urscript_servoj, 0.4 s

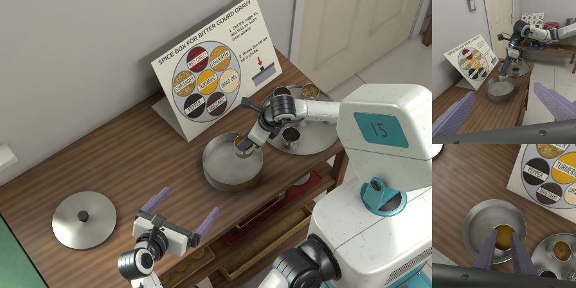R joints 63 7 -61 89 -135 93 36, 542 46 135, 36 21 -91, 49 -87 0, 29. L joints -24 60 56 117 124 -83 139, 365 332 322, 45 -77 -44, -85 -53 4, 128. Torso joints 334. Base. Camera -332 661 1785, 46 -27 -84, -54 -84 -2
servoj([1.0994, 0.1287, -1.0624, 1.5580, -2.3541, 1.6149, 0.6318]) # right
rq_move(198) # right
servoj([-0.4115, 1.0424, 0.9780, 2.0414, 2.1721, -1.4565, 2.4333]) # left
rq_move(0) # left
set_torso([0.334])
set_base([0.000, 0.000, 0.0000])

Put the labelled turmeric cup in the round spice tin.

servoj([1.1135, 0.0485, -1.0953, 1.4385, -2.3616, 1.5451, 0.5710]) # right
rq_move(194) # right
servoj([-0.4112, 1.0416, 0.9779, 2.0409, 2.1731, -1.4570, 2.4322]) # left
set_base([0.000, 0.000, -0.0001])
